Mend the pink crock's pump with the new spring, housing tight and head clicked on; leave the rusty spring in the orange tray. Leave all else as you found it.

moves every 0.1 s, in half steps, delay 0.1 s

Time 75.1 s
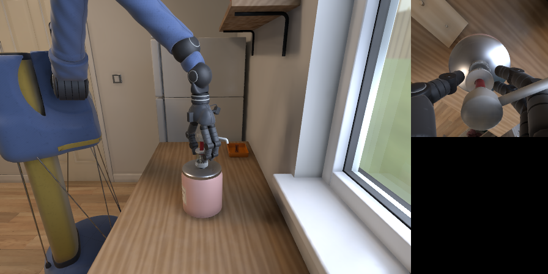C521 R498583431500600500563500423051t500462676i515535678m485536678e409423441

hold
R496496502
hold
hold
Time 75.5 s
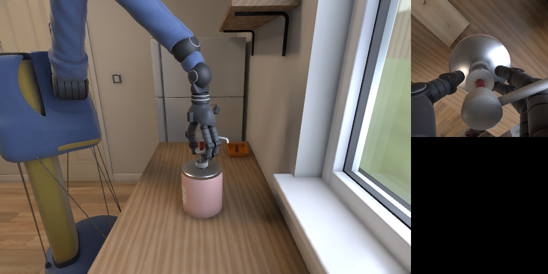C521 R497583431500600500564500423051t500462676i515535678m485536678e409423441

R497498499t500504500i500497500m500497500e508512485
R498500501t500512500i500489500m500489500e506516477
Re506516481
R496498502500504500500t500510500i500490500m500489500e505516482
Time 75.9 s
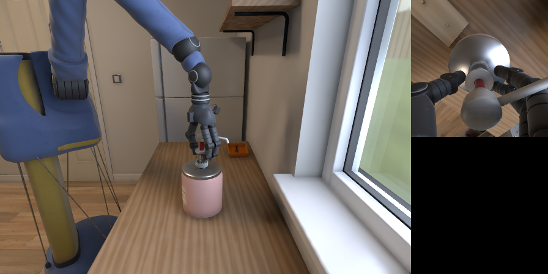C521 R498584431500600500563500423038t500469677i515529678m485530678e408424438

R498498501500526500500t500505498i500499499m500499499e491536442
R498500501500554500500t500515494i500492497m500493497e485552416
R497500499500580500500t500525489i500483493m500485494
R497498499498596501500t500526489i500482493m500483494
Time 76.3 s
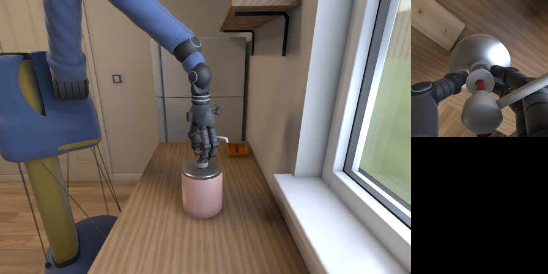C521 R497584431500600501541501409032t500471676i515526677m485526677e404431426

R498498501497604499500t500528488i500480493m500482494
R498498501497606499500t500528489
R497498499498608501500
R497498499500606500500
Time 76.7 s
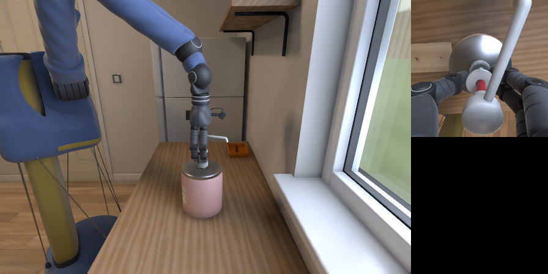C521 R498584431500600500468500405030t500472676i515526677m485525677e402438416

R497498499499606498500
R496498497497606499500
R495498498498606501500
R496498500498606501500
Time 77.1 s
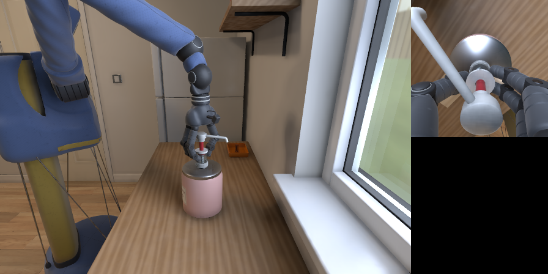C521 R498584431501600500411501454030t500472676i515526677m485525676e400446407

R495498498498604501500
R495498498498602501500
R494498501498600501500
R494498501500594500500e506528481
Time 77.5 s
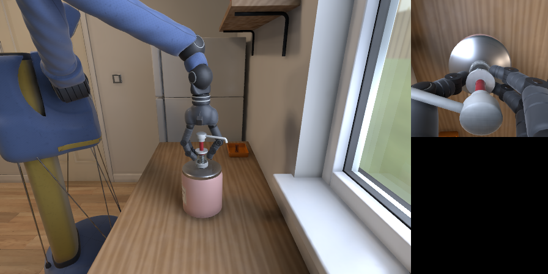C521 R498584431500600500404500528030t500472676i515526677m485525676e400454401

R494498501500590500500e506516490
R494498501498592501500
R495498503498596501500
R495498503500600500500
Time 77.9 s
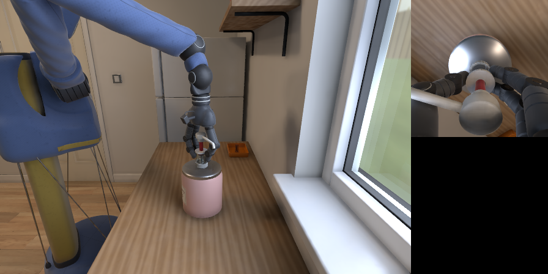C521 R498584431500600500443501582030t500472676i515526677m485525676e400458398

R495498503500602500500
R495498503500600500500
R496498504500600500500
R496498504500600500500
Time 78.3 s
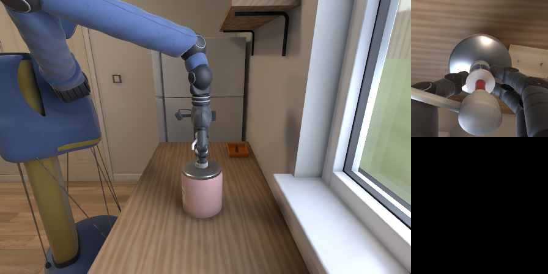C521 R498584430501600500512500599030t500472676i515526677m485525676e399466392

R496498504500600500500e509532487
R496498506498600501500
R496498506498602501500
R498498505500600500500
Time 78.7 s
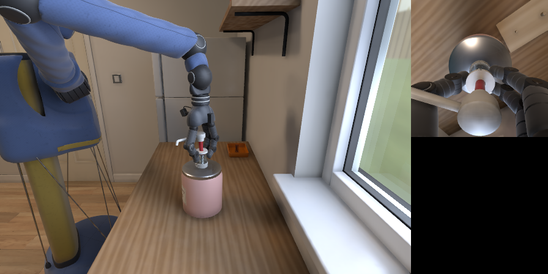C521 R497584430500600499575500566030t500472676i515526677m485525676e400471390

R498498505500602500500
R498498505500600500500
R498498505500598500500
R500498504499596498500e505518493
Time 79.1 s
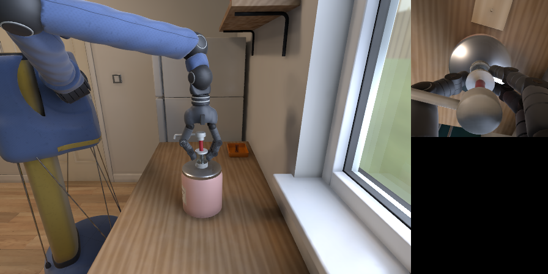C521 R497584430500600500600500498030t500472676i515526677m485525676e400478387

R500498504499590498500e503474514
R499498503500580500500e502436532
R499498503500562500500e503448530
R501498502500534500500
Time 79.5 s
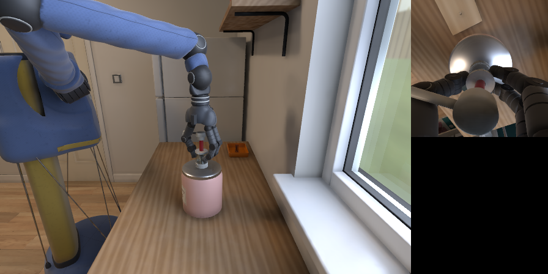C521 R497584431500600500581500441030t500472676i515526677m485525677e400469391

hold
R501498502502502499500
hold
hold
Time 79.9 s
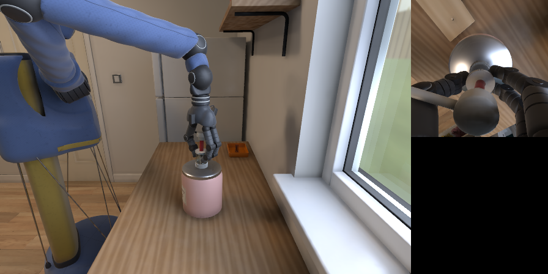C521 R497584431500600500574500433030t500472676i515526677m485525677e400469391

R501496502t500518494i500486496m500488497
Rt500504499i500497499m500497499
Rt500499500i500501500m500501500
R499496503499494498500t500498500i500502500m500502500
R499494503499472498500t500498500i500504500m500504500
R499494503500446500500t500496500i500506500m500506500
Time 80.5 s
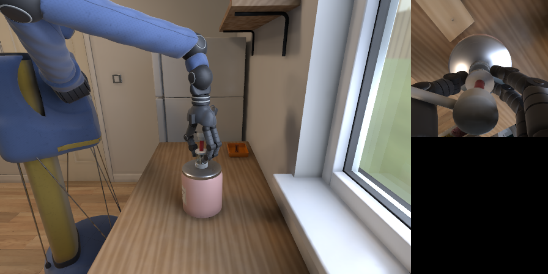C521 R497584431500600500577500436036t500469676i515528677m485527677e400468392

R496494502500422500500t500494500i500507501m500508501e505476515
R496496500502408499500t500494500
R496496500502400499500t500497500
R496496500502400499500i500502500e506472522
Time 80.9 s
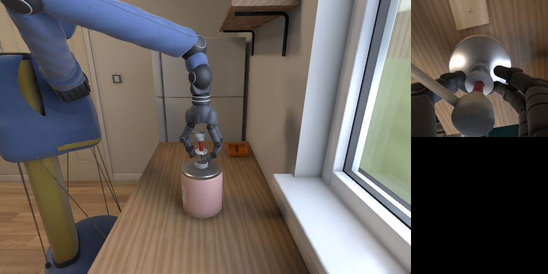C521 R498584431500600500599500489049t500463676i515534678m485535678e399462395

R498496501500400500500
R498496501500400500500i500501500m500501500
R496498502500400500500
R497496499502400499500e507470528
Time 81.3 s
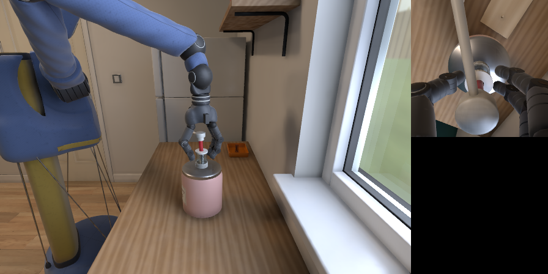C521 R498584431500600500581500558050t500463676i515536678m485536678e400455400

R496496500502400499500
R496494500500398500500
R498496501500396500500
R498496501500396500500e514470533
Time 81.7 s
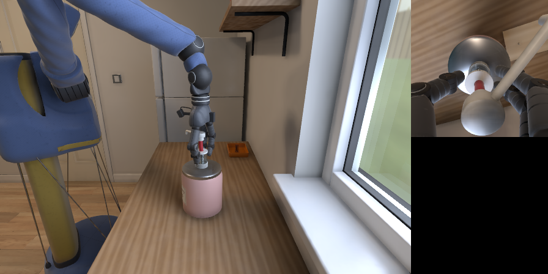C521 R497584431500600499520501598051t500463676i515536678m485536678e401447407

R497496499502396499500
R496494500502396499500
R496496500500396500500e516470537
R497496499500396500500
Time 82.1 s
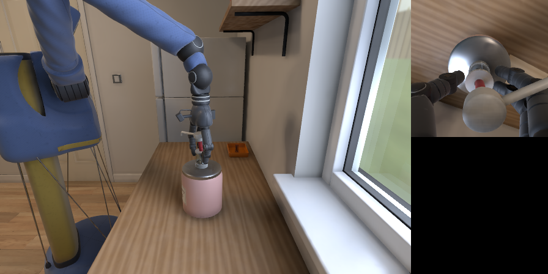C521 R497584431500600500446500584051t500463676i515536678m485536678e402439415

R498496501502396499500
R498496501502396499500e516474541
R496498500500394500500
R496496502500396500500
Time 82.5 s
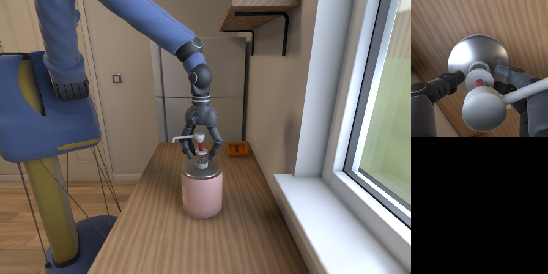C521 R498584431500600500403500524051t500463676i515536678m485536678e405432425

R496496500502396499500
R495496498502396499500
R497496499502394499500e523480547
R498496501500394500500
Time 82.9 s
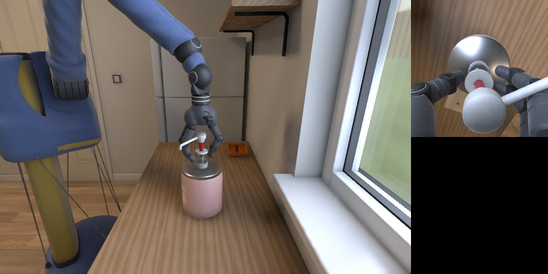C521 R497584431500600500414500450051t500463676i515536678m485536678e408426435

R498496501500396500500
R496496502502398499500
R496496500502398499500
R497496499502400499500
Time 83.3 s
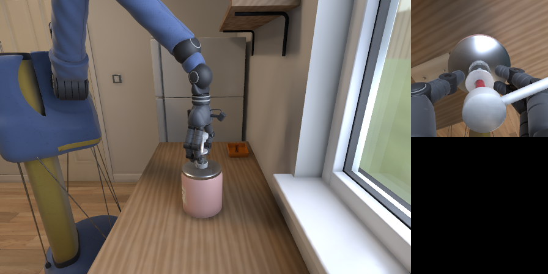C521 R497584431500600500472500404051t500463676i515536678m485536678e411422445

R497496499500400500500e520500519
R498496501500402500500e509508496
R496496502500414500500e498518465
R496498500500432500500e491524446
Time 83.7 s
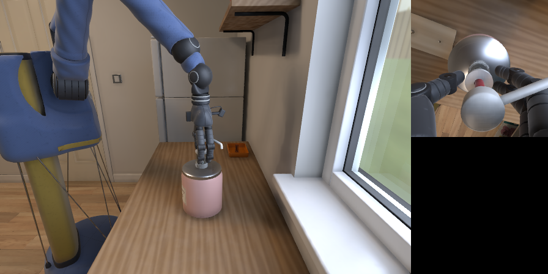C521 R498584431500600500543500409051t500463676i515536678m485536678e411421446

R497496499500460500500
Re506516481
R500496504500498500500
R497496504
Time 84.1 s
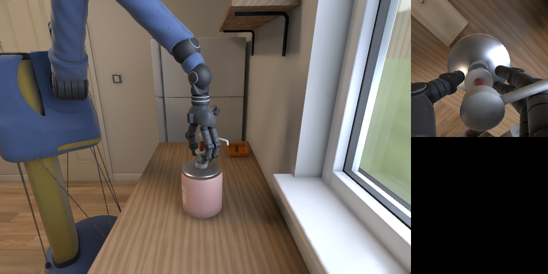C521 R498584431500600500563500423051t500463676i515536678m485536678e410423441

hold
Rt500504500i500496500m500496500
Rt500512500i500488500m500488500e507512488
R498500501e505516478
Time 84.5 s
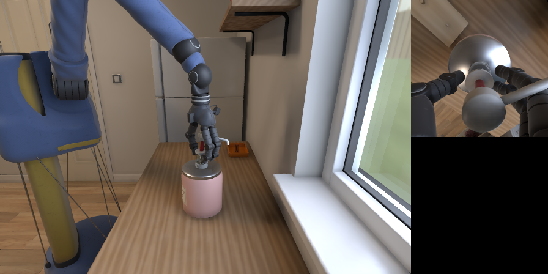C521 R497584431500600500563500423047t500465676i515534678m485534678e409423440

Rt500504500i500498500m500498500e506516481
R497498499500504500500t500505498i500499499m500499499e506514481
R497500499500526500500t500515494i500491496m500491496e493534441
R498502501500552500500t500526490i500482494m500483494e485550416
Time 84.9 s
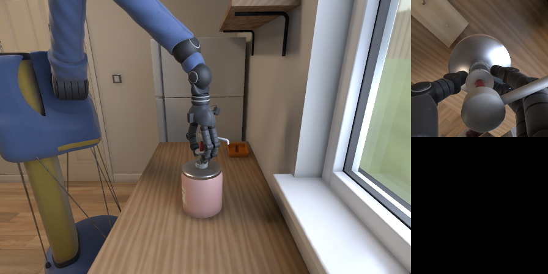C521 R497584431500600500561500421034t500470676i515527678m485527677e407426434

R497502499500578500500t500526489i500482494m500483494
R498500501498596501500t500528489i500480494m500481494
R498500501498602501500
R498500501497604499500
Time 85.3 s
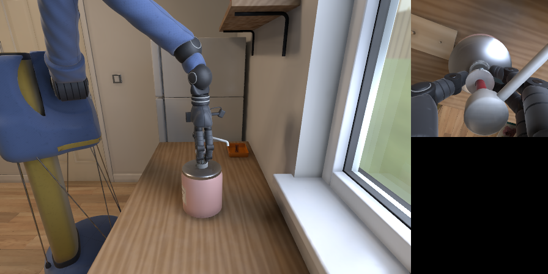C521 R497584431500600500507500400031t500472676i515526677m485525676e404434421

R497500499497604499500
R497500499500604500500
R497500499500604500500
R497500499498604501500
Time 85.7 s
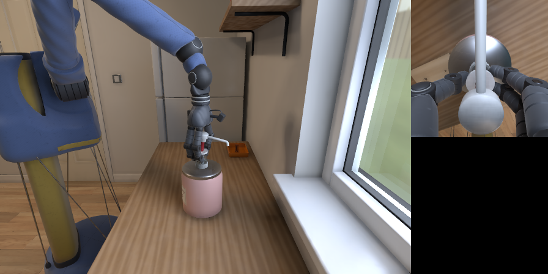C521 R498584431500600500437501422031t500472676i515526677m485525677e402441412

R497500499498604501500
R496500500498604501500
R496500500498604501500
R496500500498604501500
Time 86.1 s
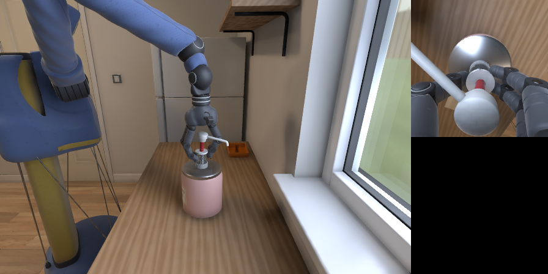C521 R498584431500600500401500486031t500472676i515526677m485525677e401449405

R496500500500602500500
R494502501499598498500
R494502501498592501500e507522488
R494502501498596501500
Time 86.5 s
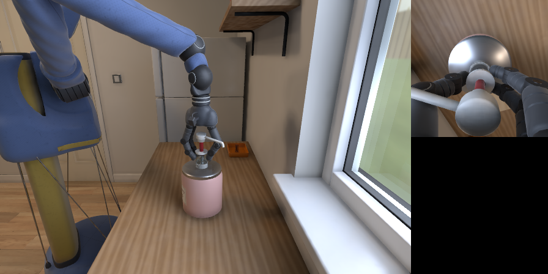C521 R498585431501600500416501555031t500472676i515526677m485525677e400455399

R495502503498602501500e509530482
R495504503500604500500
R495504503500604500500
R495504503500604500500
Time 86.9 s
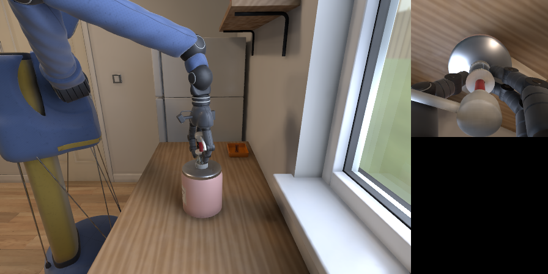C521 R498585430501600500474500597031t500472676i515526677m485525677e400461395

R496504504498604501500
R496504504498602501500
R496504504500604500500
R496504504500592500500e508512498
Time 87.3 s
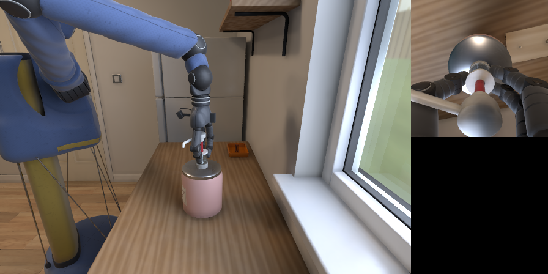C521 R498585430500600500547500589031t500472676i515526677m485525677e399469391

R496502504500572500500e509486513
R496502506498560501500
R498502505500556500500
R497502504500542500500
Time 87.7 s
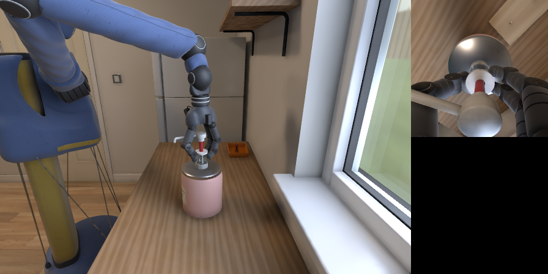C521 R497585430500600499584500554031t500472676i515525677m485525677e400467392

R497502504500522500500
hold
hold
R498500505t500519493i500487496m500487496
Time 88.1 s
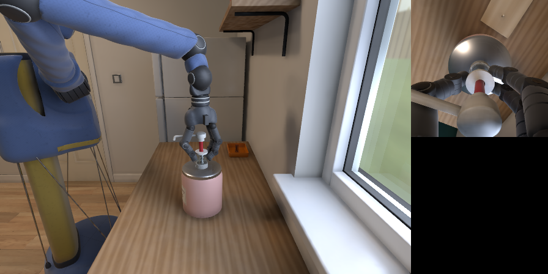C521 R497585430500600500590500543030t500472676i515525677m485525677e400468391

R498496505t500506498i500496499m500496499
Rt500499500i500501500m500501500
Rt500498500i500502500m500502500
Rt500498500i500504500m500503500
R496494502t500497500i500506500m500505500e504496504
